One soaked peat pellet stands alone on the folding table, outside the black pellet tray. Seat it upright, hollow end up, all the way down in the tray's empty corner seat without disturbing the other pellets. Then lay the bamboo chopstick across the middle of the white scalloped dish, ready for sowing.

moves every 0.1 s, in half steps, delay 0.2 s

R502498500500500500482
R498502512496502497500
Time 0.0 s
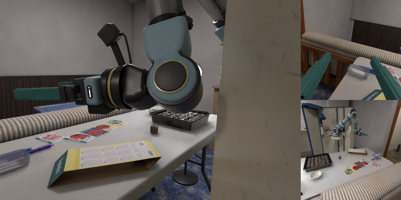C509 R454510332405508530530494595080e510428359

R495508527491506492500
R490514549487510485500
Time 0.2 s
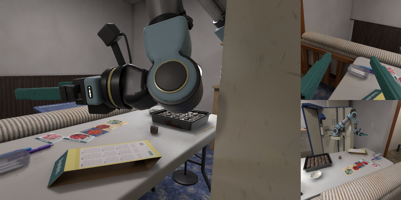C509 R454510333405508530530494595074e510428359

R487520567482514480500
R484524578478516477500
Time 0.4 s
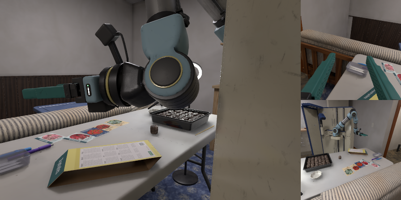C509 R453512336406513533533497594062e510427362

R484526580476518477500
R486524581476518475500
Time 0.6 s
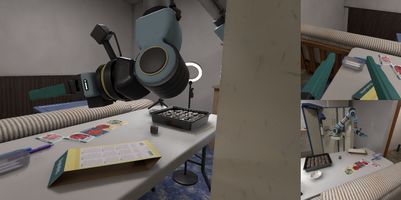C509 R451514344410523537538501592062e512425368

R488526581476518475500
R493526584476518475500
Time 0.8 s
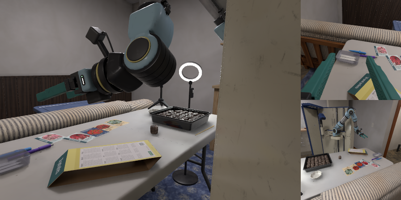C509 R450517353415534540545505589062e515422375

R499526587476518475500
R507526587476516475500
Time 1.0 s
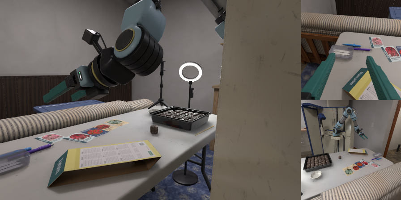C509 R448520362422546543551509585062e518419382

R516528593476516475500
R526528595478518475500
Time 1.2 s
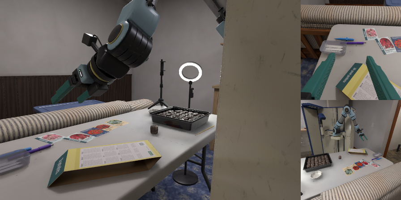C509 R448523371429556543558511581062e522417389

R535528599478518477500
R544528596478516477500
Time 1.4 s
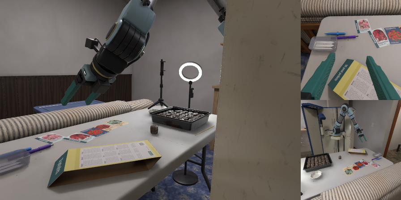C509 R451526382438566542564512576062e527415395

R554528596480516478500
R559526591482514480500
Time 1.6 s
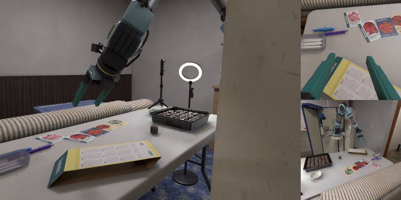C509 R455530392446574540570512571062e532413400

R564524588483512482500
R570524587485512485500
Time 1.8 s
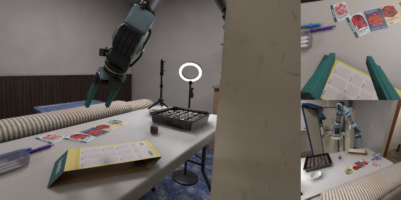C509 R461533402455581537575511566062e538411404

R573524584485512485500
R573524582485512485500
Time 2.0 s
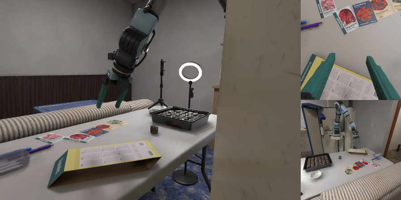C509 R468536412462586534578511562062e543410407

R573522582487510485500e541502541
R575524582487510485500e543508549
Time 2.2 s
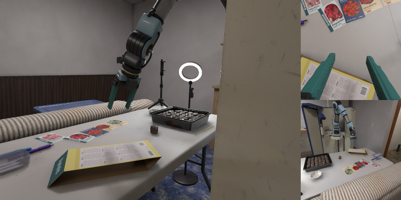C509 R476538421468590530581510557062e548409410

R574526580487510485500e542516555
R572530578487510485500e539522563
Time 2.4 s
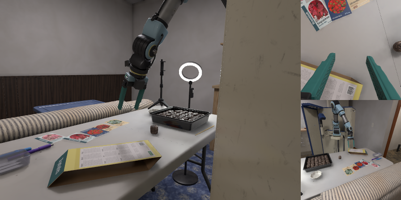C509 R484541430474593527584508554062e552409415

R573536576487510485500e538528567
R570542571489510486500e533536568
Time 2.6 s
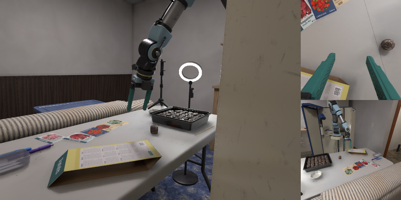C509 R492544439480595522586506550062e557411420

R566546566490510488500
R553540553492508490500
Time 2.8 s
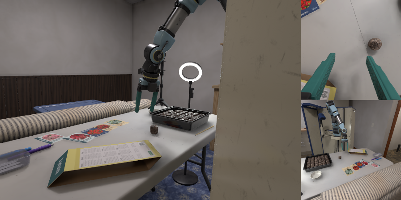C509 R499548447486597518588504546062e561413428

R538530536493504493500
R522516521497502495500
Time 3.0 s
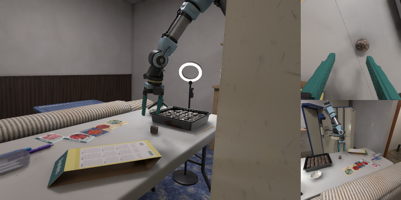C509 R506553453491598515590502543062e565418435

R509504508
hold
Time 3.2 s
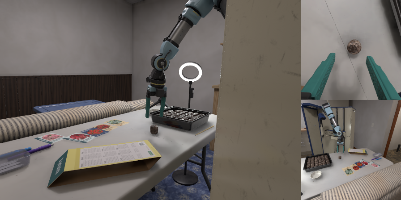C509 R510556457493599512591501542062e567421439

hold
hold
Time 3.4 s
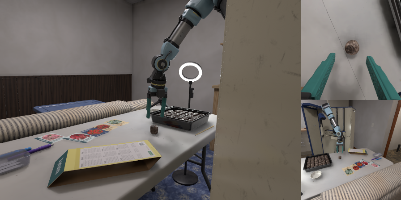C509 R510557457494599513591500542062e567422440

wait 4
R499512506500500500494
R496528511500500500489
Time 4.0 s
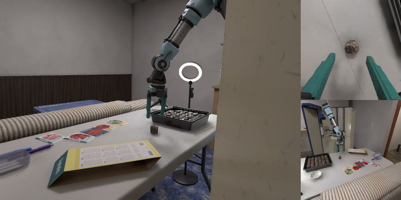C509 R510557457494599513591500542062e567422440

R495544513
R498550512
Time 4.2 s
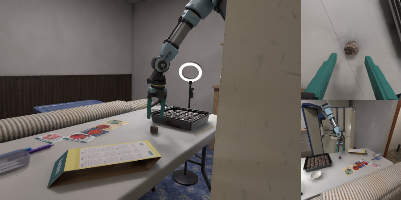C509 R510558458494599513591500542052e567422441

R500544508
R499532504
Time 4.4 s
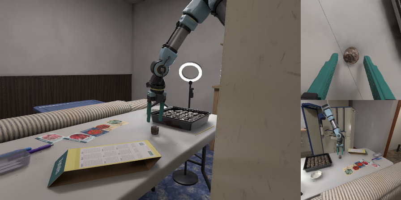C509 R509564460494599512591500542051e564425444

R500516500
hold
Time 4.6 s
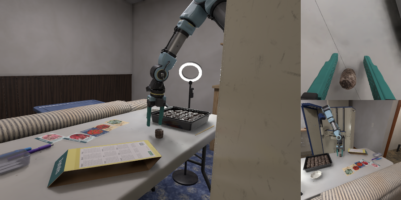C509 R509568460494599512591500542051e562429446

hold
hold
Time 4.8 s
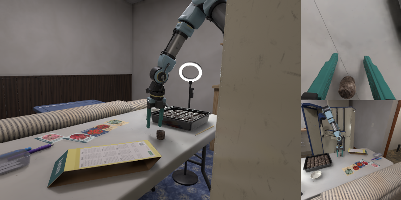C509 R509570460494599513591500542051e560430447

R510500480500500500504
R518500459
R526498442
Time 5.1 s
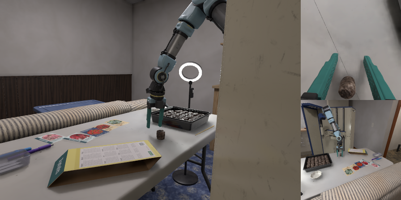C509 R509570460494599513591500542051e560430447

R529498436e485478473
R525500444
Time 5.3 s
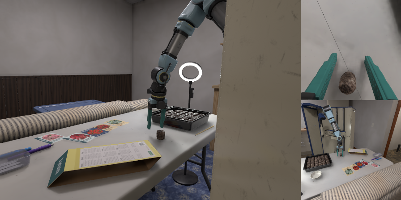C509 R511570456494599513591500542055e558428444

R519500457
R511500476
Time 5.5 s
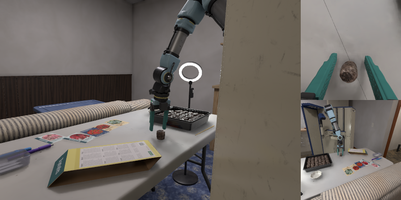C509 R514570449494599513591500542055e557425441

hold
hold
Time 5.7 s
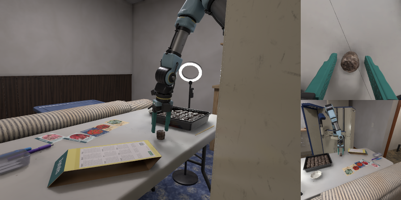C509 R516570444494599513591501542055e556424440

hold
hold
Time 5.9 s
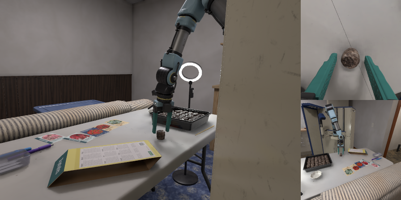C509 R516570444494599513591500542055e555424439

hold
R502498500
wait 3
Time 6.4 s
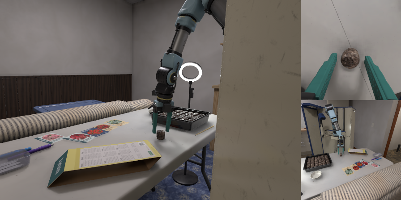C509 R517570444494599513591500542055e556424439

R500500500500500500497
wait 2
R502498500500500500497
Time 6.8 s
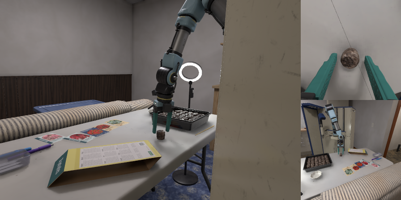C509 R517570444494599513591500542055e556424439

hold
R500498500500500500497
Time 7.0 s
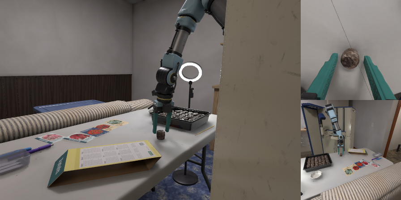C509 R517570444494599513591500542052e556424440

hold
R500498500500502500497
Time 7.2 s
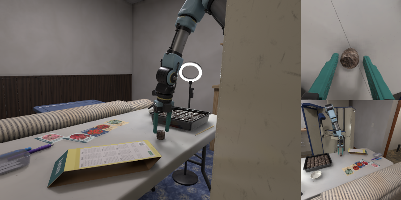C509 R517570444494599512591500542049e556424439

hold
R500500498500500500497
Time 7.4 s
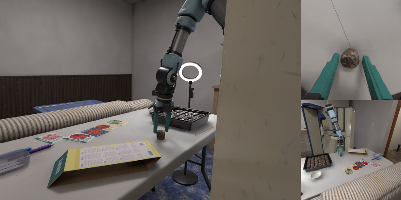C509 R517570444494599512591500542046e556424439

hold
R502498500500500500497
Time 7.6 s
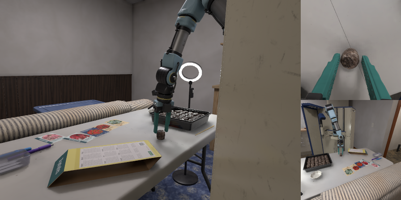C509 R517570444494599512591500541043e556424439

R502498500
R500498500500500500497
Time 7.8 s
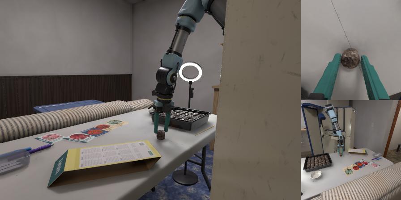C509 R516570444494599512591500542040e555424440

hold
hold
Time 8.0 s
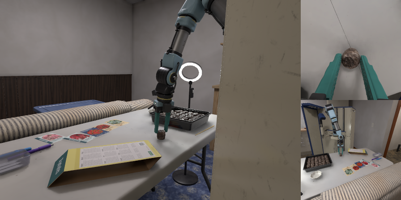C509 R517570444494599512591500541037e556424439

R502488500500502500500
R503466505500504500500
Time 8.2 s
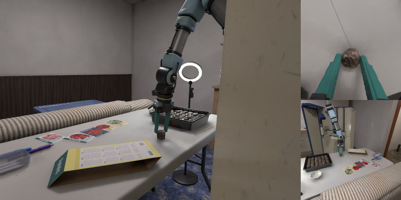C509 R517570444494599512591500541037e556424439

R503438515500510500500
R506416524500516500500
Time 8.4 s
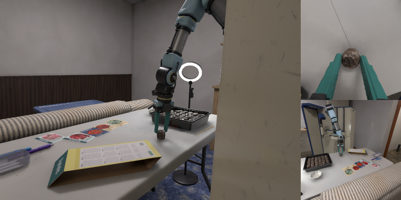C509 R517569444494599512591500541036e556423439

R511416535500522500500
R516432552500530500500
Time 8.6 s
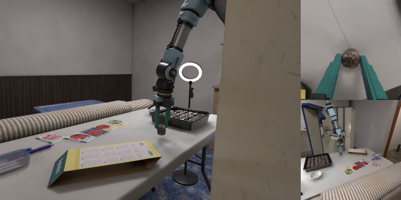C509 R517563445495599513593500538036e560419435

R520456565500536500500
R521480569500538500500
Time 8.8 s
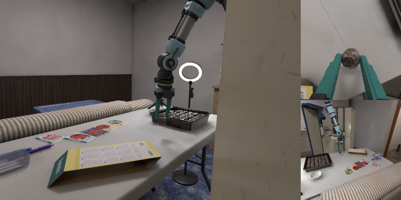C509 R518553449496599514595500530036e567414431

R521496571500538500500
R520500573500538500500
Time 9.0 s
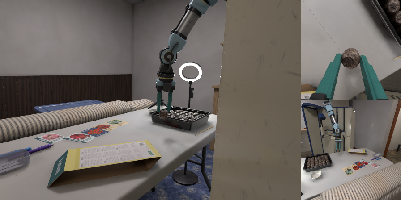C509 R520548456497599514599500517036e572413430

R521498571500538500500
R521498571500538500500
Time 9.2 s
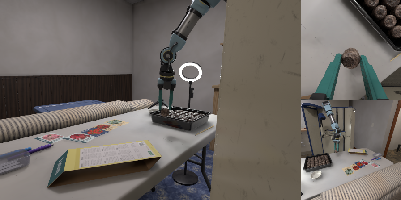C509 R522548464500599514600500503036e573414432

R521498571500538500500e511522529
R521500571500538500500e509524528
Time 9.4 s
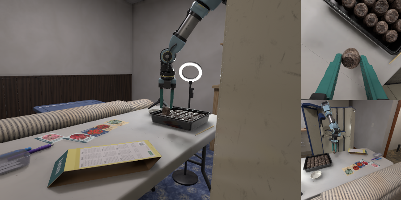C509 R524548472501599513599500488036e574416435

R521500571502538500500e503522525
R521498571502538498500e501522527
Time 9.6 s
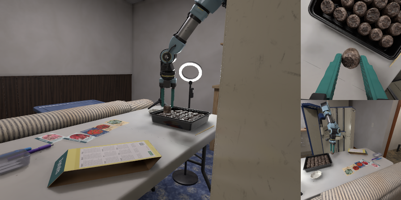C509 R527548480503599513597500474036e576419438

R521498569500536498500e501524527
R521498571500536500500
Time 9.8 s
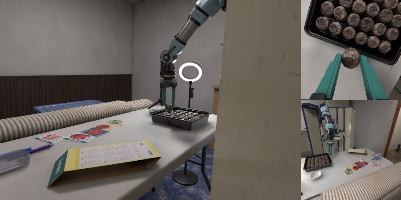C509 R529548487505599512592500460036e576421441

R521498569502538500500
R519498569502538500500
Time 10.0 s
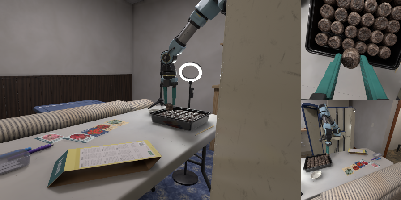C509 R531548495507599511585500448036e576424444

R519498569500538500500
R521500569500536500500
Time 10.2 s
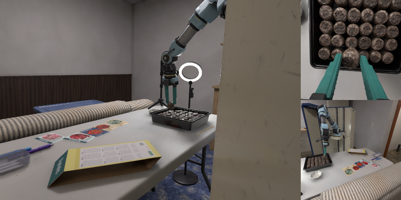C509 R533548503509599510577500436036e576427447

R521498571502538500500
R519498569502538500500
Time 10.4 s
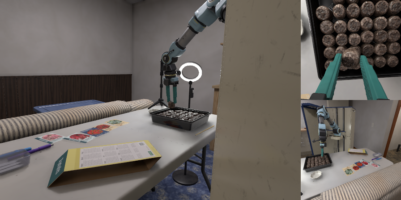C509 R535548511510599509567500426036e576431451

R521500571500538498500
R520502573500536498500e500558539
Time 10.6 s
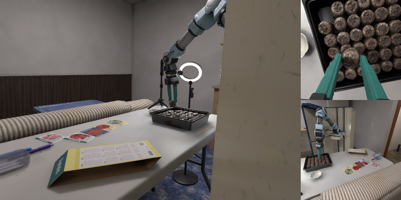C509 R537548518511599507556500417036e575435454

R522506576502536500500e506566542
R525514580502536500500e500578543
